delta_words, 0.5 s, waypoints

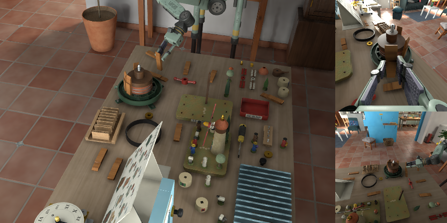R -12 1088 1675, -55 57 -61, -76 -3 65, 27. Base. Camera 1251, 1 66 75, 100 -2 0

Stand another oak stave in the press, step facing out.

R left 37 down 22 near 43 tipnear 8 cw 3 tipleft 5 close 10 B500500500
